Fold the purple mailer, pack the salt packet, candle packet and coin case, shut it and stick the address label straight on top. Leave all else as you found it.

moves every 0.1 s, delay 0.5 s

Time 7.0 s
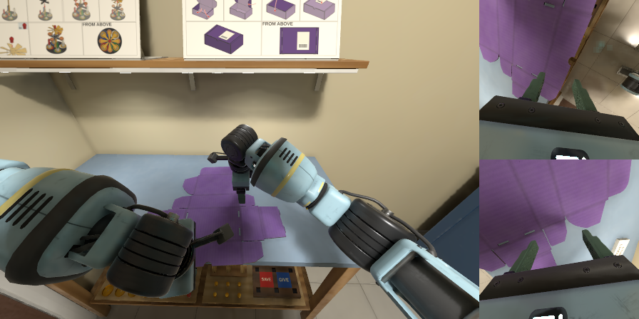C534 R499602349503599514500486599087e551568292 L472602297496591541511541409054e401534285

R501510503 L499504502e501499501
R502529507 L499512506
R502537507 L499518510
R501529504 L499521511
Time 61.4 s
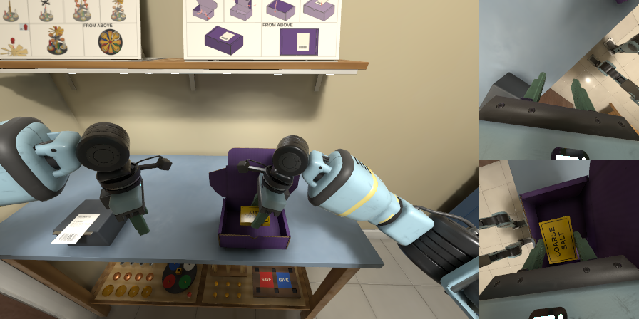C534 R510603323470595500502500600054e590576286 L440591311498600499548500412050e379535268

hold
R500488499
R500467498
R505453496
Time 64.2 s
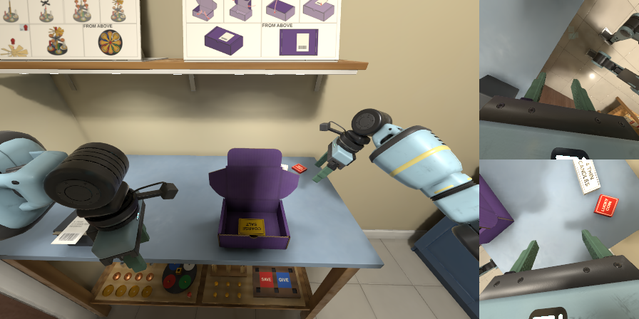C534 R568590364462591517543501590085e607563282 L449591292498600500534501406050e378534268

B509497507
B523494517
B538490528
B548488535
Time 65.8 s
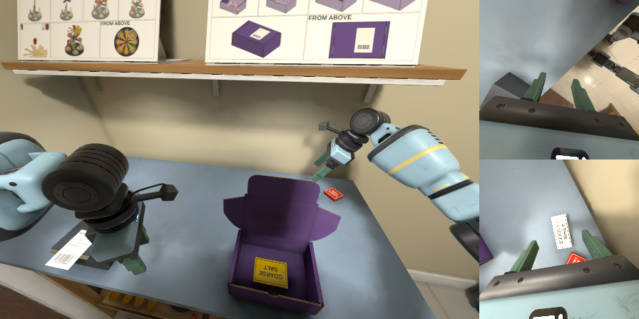C534 R568590365463591518544500590085e606563283 L449591292498600499534500406050e378534268

R495523502
R490543504
R490544504
R493529504
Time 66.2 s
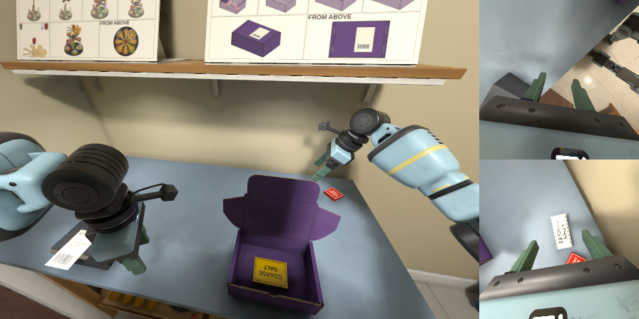C534 R568591365463591518544500590085e606563283 L449591292498600499534500406050e378534268

R496516502
hold
hold
hold
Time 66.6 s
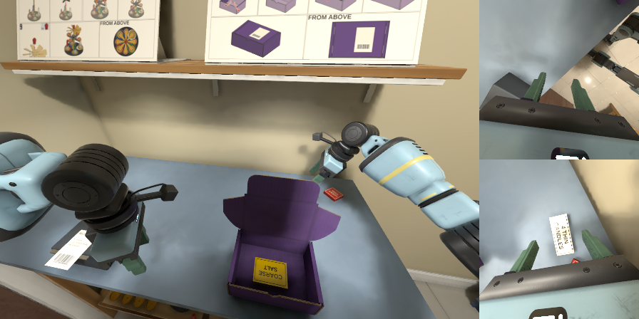C534 R565604366463591517544500590085e604569282 L449591292498600499534500406050e378534267

hold
hold
R500499499
hold
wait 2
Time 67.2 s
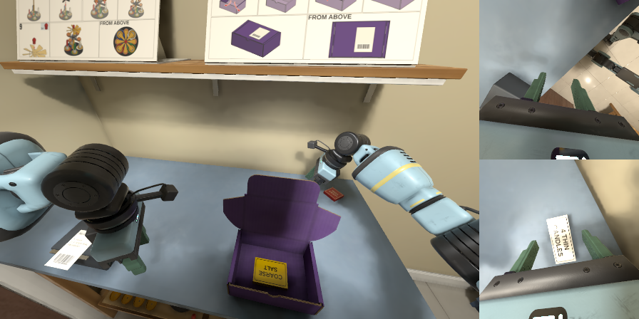C534 R564608366463591518544500590085e603571283 L449591292498600499534500406050e378534268

R501507500500500500491
R502513500500501500482
R502515501
R501513501
R500509501
hold
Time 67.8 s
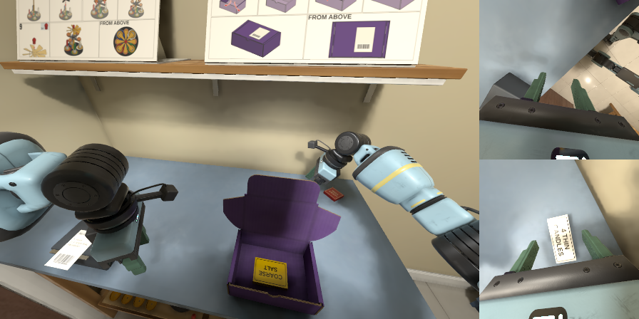C534 R564608366463591518544500590084e603571282 L449591292498600499534500406050e378534268

hold
R500499499500500500482
hold
R501500500
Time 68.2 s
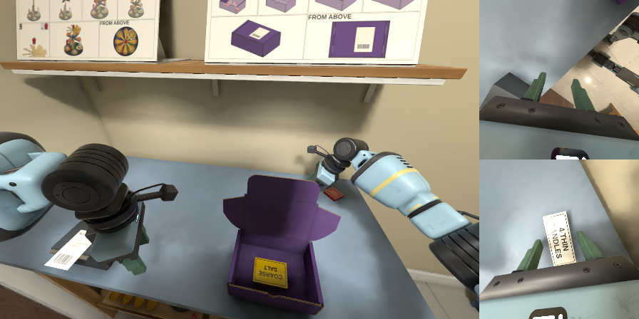C534 R564614366463591518544500590067e602574282 L449591292498600499534500406050e378534268

hold
hold
hold
R500500500500500500497
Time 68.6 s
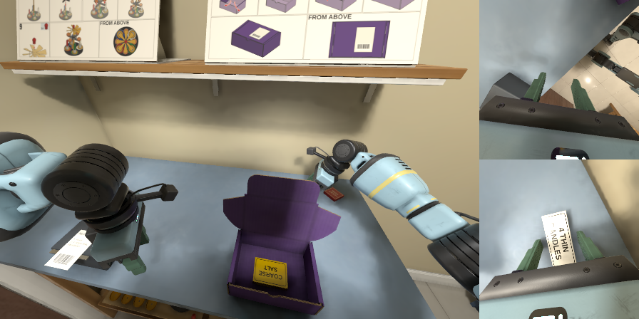C534 R564614367463591518544500590063e602574282 L449591292498600499534500406050e378534268

hold
R500500500500500500497
hold
R500500500500500500497
hold
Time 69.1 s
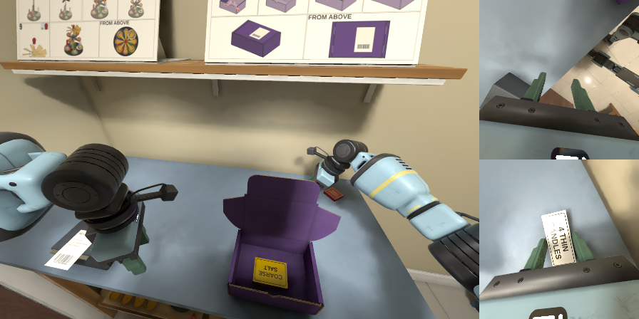C534 R564614367463591518544500590049e602574282 L449591292498600499534500406050e378534268

R501489496500500500497
R503469490500499500500
R507457481500498500497e522486491
R511460470500497500500e530489484
R515471461500497500500e535495476
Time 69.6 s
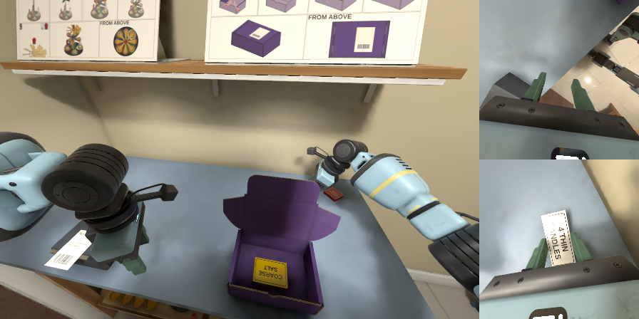C534 R564614367463591518544500590044e602574282 L449591292498600499534500406050e378534268

R517481455500497500500
R517487452499497501500
R517490451499496501500
R516492450499496500500
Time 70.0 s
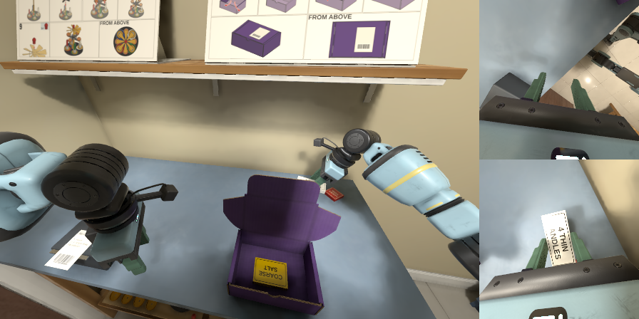C534 R567601360463591517543500590044e608570280 L449591292498600499534500406050e378534268

R513493450500496500500
R507494449500496501500
R500496448499497501500e525485459
R494499447499497500500
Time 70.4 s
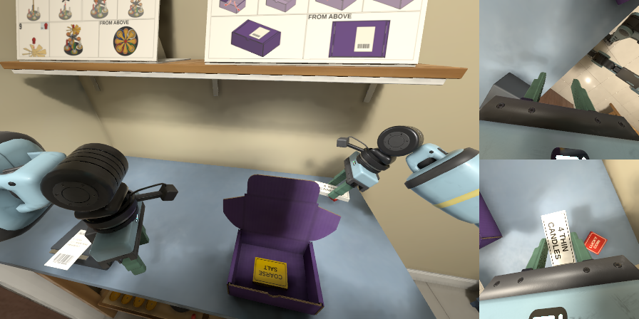C534 R575593338462591516538500593044e627569263 L449591292498600499534500406050e378534268

R491500447499496500500
R490500448499496501500
R490499447500496501500
R484499451500496500500
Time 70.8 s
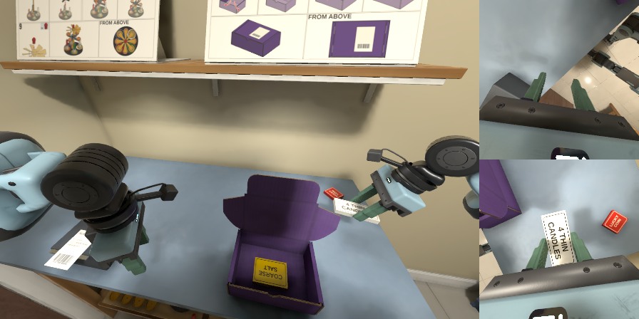C534 R578590319462591514534499594044e636567250 L449591292498600499534500406050e377534268

R473500460499496500500
R462501476499496501500
R453502494499496501500e485535546
R448502506500497501500
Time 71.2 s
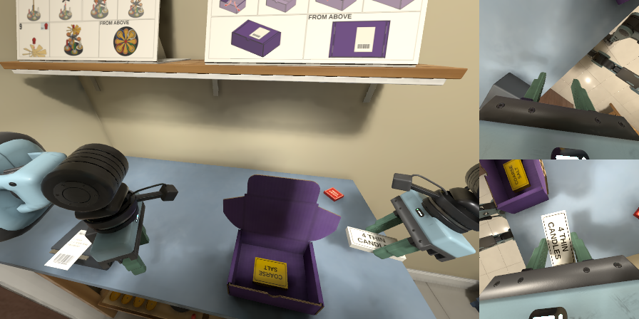C534 R575591293461591512529499596044e646555229 L449591292498600499534500406050e378534268

R447501510500497501500
R448501510499497501500
R448501510500497500500
R448503512500497500500
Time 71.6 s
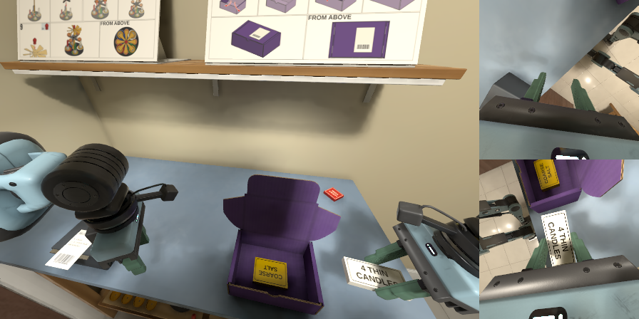C534 R560591282461592509523500597044e644559235 L449591292498600499534500406050e378534268

R450506514
R460518513
R474534510
R489540506
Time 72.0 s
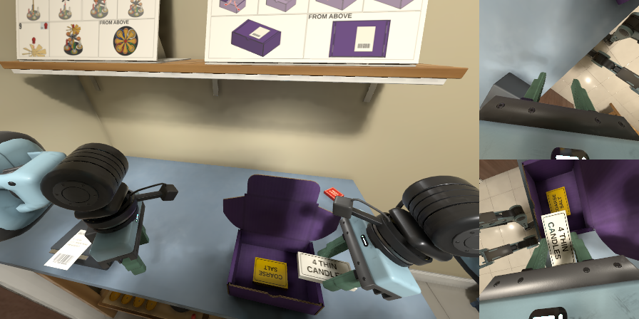C534 R540591286460591507519500598044e632571256 L449591292498600499534500406050e378534268

R498535504
R501523502501500500515
R501511501
hold
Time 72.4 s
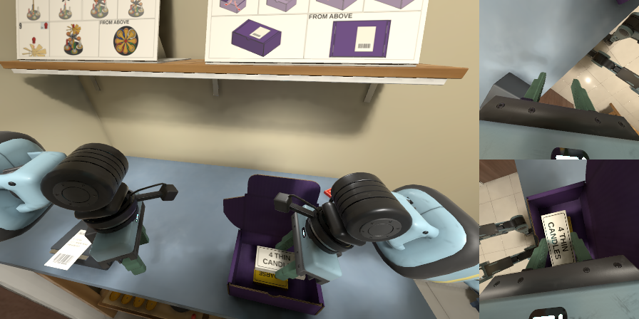C534 R520599292460592506517501598044e611581273 L449591292498600499534500406050e378534268

hold
R501487498
R501466496
R509455493
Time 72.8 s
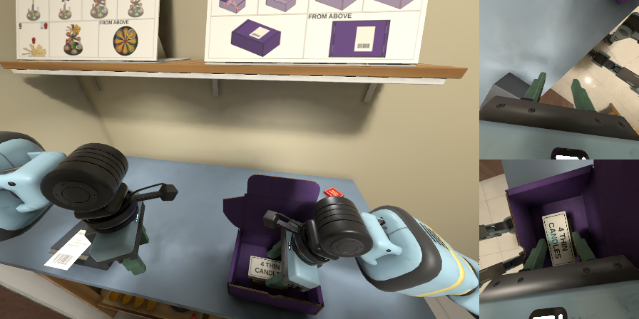C534 R519610293460591507517500599058e611585270 L449591292498600499534500406050e378534268

R524460488
R538474485499501500531
R547486485499503500500e543480466
R552495487499506499500
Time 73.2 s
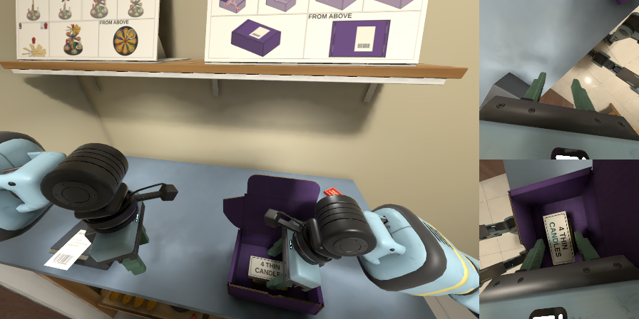C534 R519603292460591507517500599059e611583271 L449591292498600499534500406050e378534268

R554498489498509498500
R554500490497510497500
R554501492498511496500
R553502499498513496500
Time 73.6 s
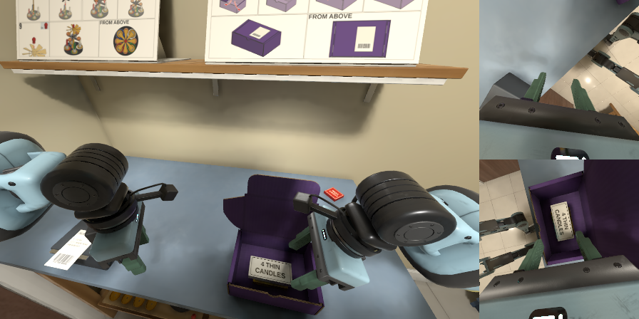C534 R531591287460591507518500598071e618576269 L449591292498600499534500406050e378534268

R551504510497514496500
R542507526497515496500
R528511541497514496500
R517513550497513496500
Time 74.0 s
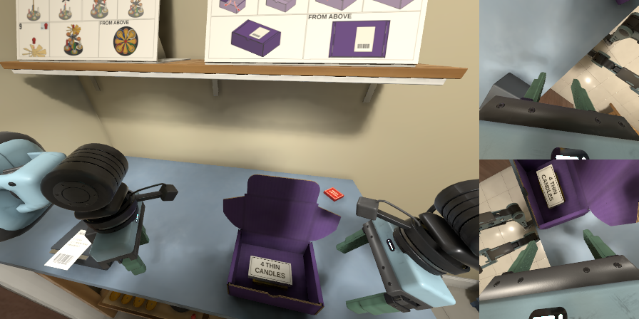C534 R555591283464593510532502595090e638566247 L449591292498600499534500406050e377534268

R512513552497513496500e484523538
R510512552498513497500e482519537
R510512553498512497500
R510512553498512496500
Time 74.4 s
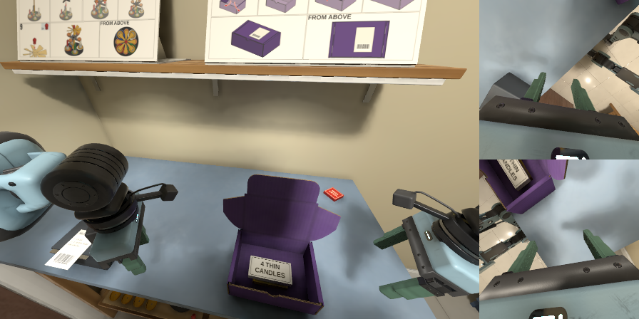C534 R575593293473595513553503585090e644558233 L449591292498600499534500406050e378534268

R510512553498512496500
R509512552499512496500
R509512552499513496500
R510512553498513496500
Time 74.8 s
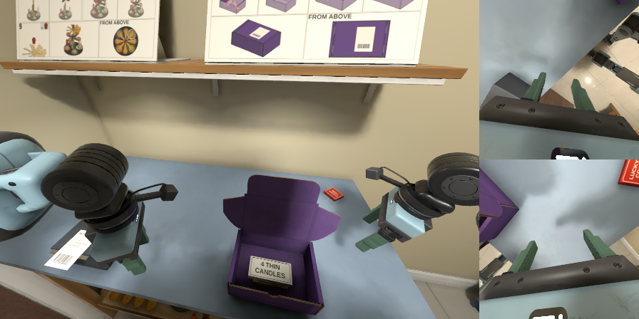C534 R580598315479597514568504573090e637567248 L449591292498600499534500406050e378534268

R510512553498512496500
R508510547499510497500
R505507536499508497500
R503505523500505498500
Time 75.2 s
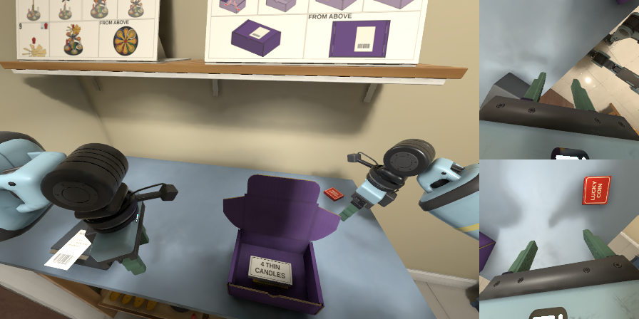C534 R585603337487598514581503559090e626571263 L449591292498600499534500406050e378534268

hold
R499500503501501499500
hold
hold
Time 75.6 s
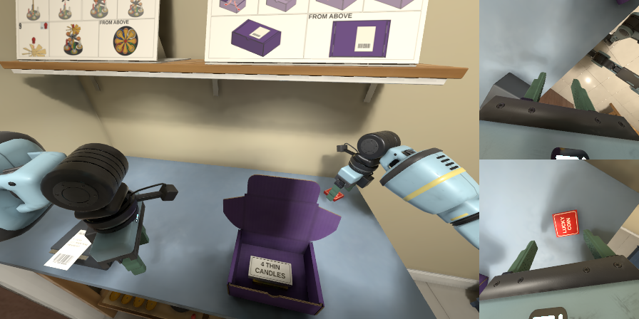C534 R589608357492599512589501546090e612569277 L449591292498600499534500406050e378534268

hold
hold
R499500500
hold
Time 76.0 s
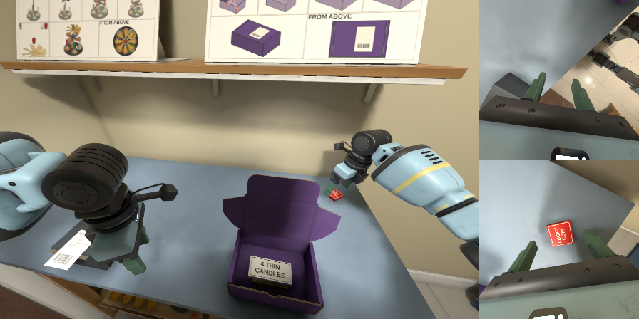C534 R589608359494599513590500544090e610569278 L449591292498600499534500406050e378534268

R499500500
hold
hold
R501506500500500500491
R501512500500500500482
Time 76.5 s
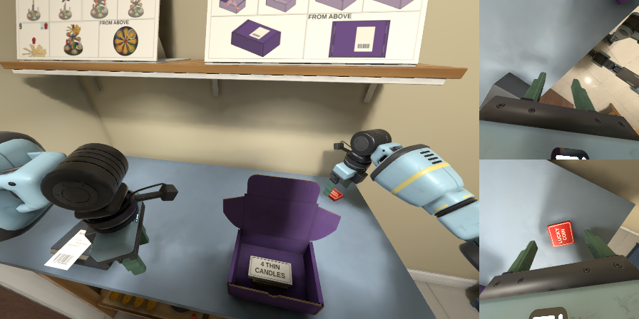C534 R589608359494599513590500544090e610569279 L449591292498600499534500406050e378534268

R502516500
R502514500
R501509500
hold
R500500500
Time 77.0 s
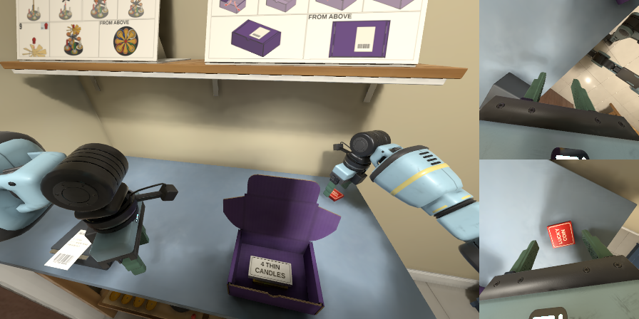C534 R589611359494599513590500544072e610570278 L449591292498600499534500406050e378534268

R500500500500500500482
hold
hold
hold
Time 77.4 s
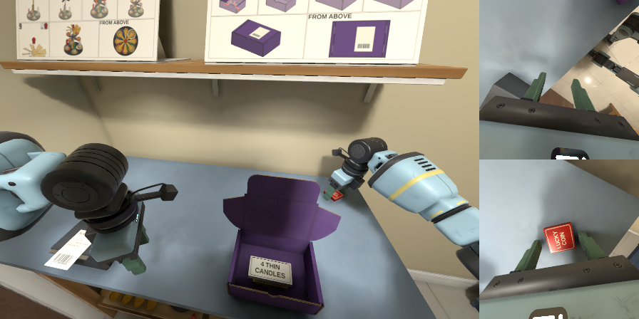C534 R590615360494599513590500544072e610572278 L449591292498600499534500406050e378534268

hold
hold
R500499500500500500497
hold
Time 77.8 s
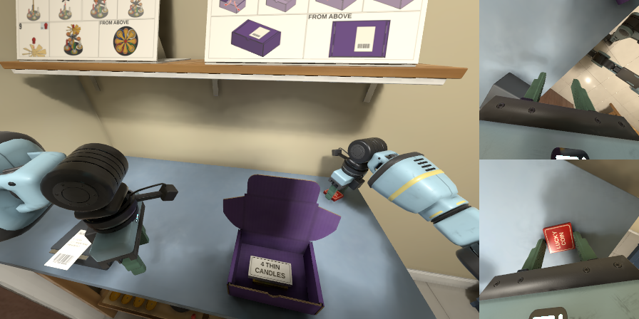C534 R590615360494599513590500544054e610572278 L449591292498600499534500406050e378534268

R500500500500500500497
hold
R500500500500500500497
hold
R499492499500497500497e502493501 L499497510500502500500
R497476498500492500497 L498493527500504500500
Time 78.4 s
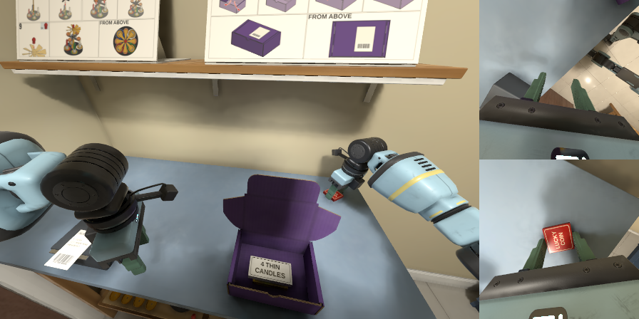C534 R590614360494599513590500544050e610572278 L449591292498600499534500406050e378534268

R494467498500485500497 L498490539500506499500
R491470496500478500500 L498490542500507499500
R489475494500474500497 L498489543500507500500
R488479493499472500500 L498489543501507500500e516495513
R485481492499472500500 L498489542501507499500e516493512
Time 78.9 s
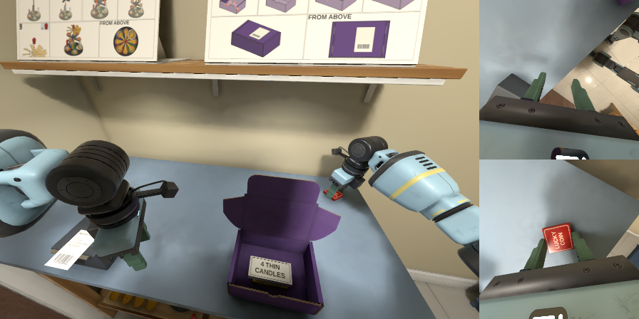C534 R589612359494599512588500547049e610571278 L448590295498600499532500405050e378534268

R480482490500473500500 L497488542501507499500
R478483488500473500500 L497489543501507500500
R478486487499472500500 L497490542501507500500
R483490491500478501500 L498491533501506500500
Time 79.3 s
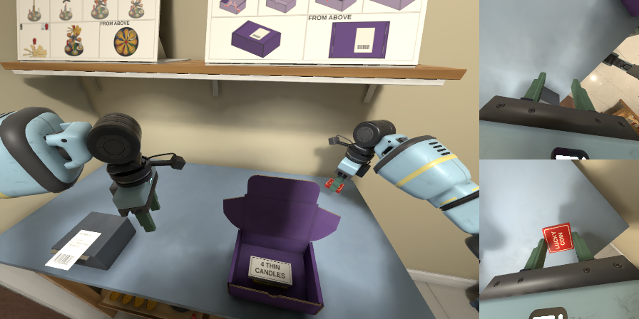C534 R585599357489599509564500577049e611564280 L447585316499600499521499402050e384533274

R492495496500490501500 L499496516
hold
hold
R500500500
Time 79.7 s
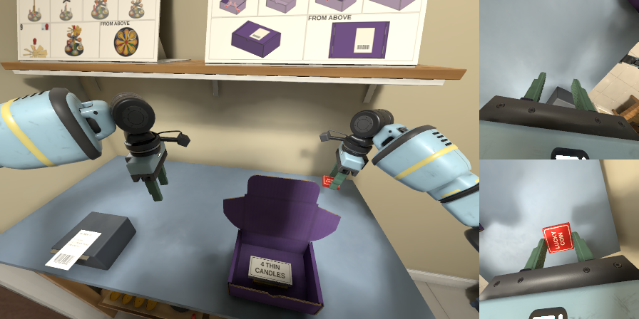C534 R576592352487599504527500596049e609562281 L446580334500600500511500401050e393532280

hold
hold
L500499499
hold
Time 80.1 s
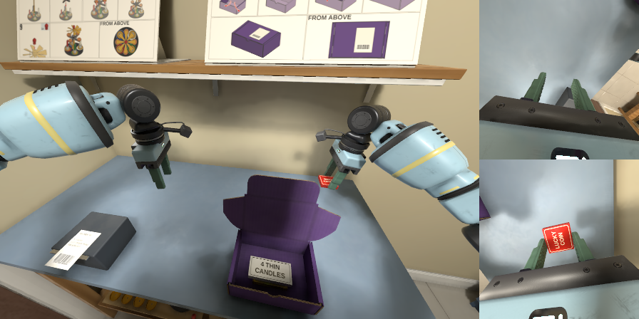C534 R574590350486599502518500598049e609562281 L446579338500600500508500400050e395532282

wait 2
B496499500
B486495500
B472490500
L502497497500500500500 B459485501
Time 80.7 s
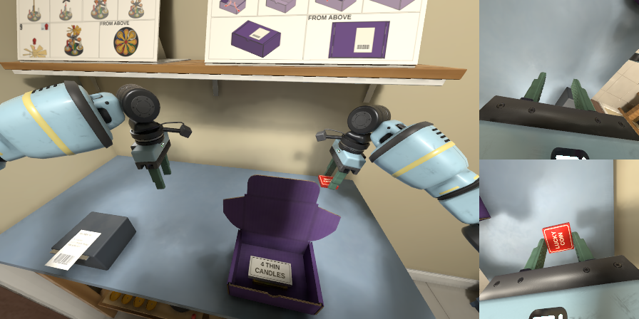C534 R574590350486599502518500598049e609562281 L446579338500600500508500400050e395532281

B449482501
L501499498 B445481501
B447481500
B453483500
B464487500
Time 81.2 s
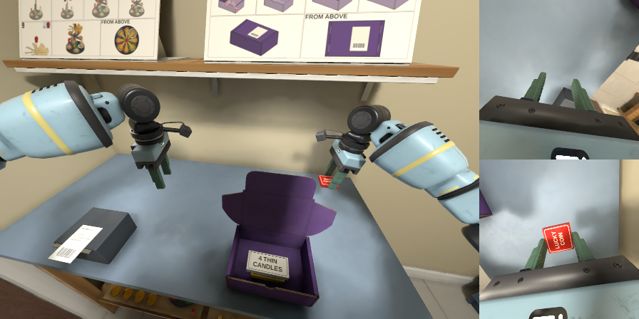C534 R574591350486599502518501598049e610561278 L446579338500600500508500400050e396532278

B478492501
hold
hold
hold
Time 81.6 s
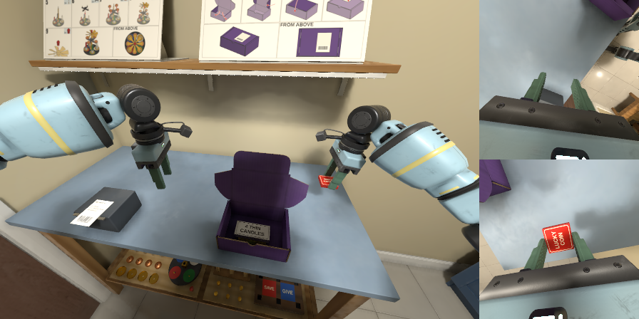C534 R574590351486599503518500598049e610562280 L446579338500600500508500400050e396532280

hold
hold
hold
hold
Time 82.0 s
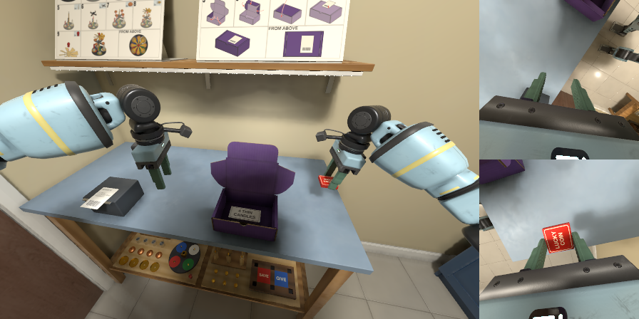C534 R574590351486599503518500598049e609562282 L446579338500600500508500400050e395532282

hold
hold
R491500479e515499490
R482500458e527501480
